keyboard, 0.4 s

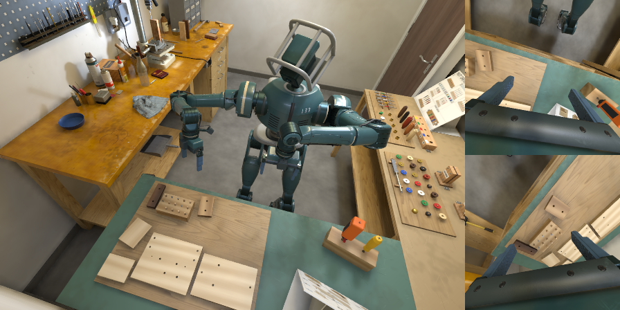R -137 748 637, -2 97 -26, 64 -19 -75, 110. L 211 695 543, 0 100 0, 98 0 -20, 110. Base. Camera 978, 4 74 67, 100 -5 0

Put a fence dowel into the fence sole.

R> d10 f17 s60 k12 e26 l10
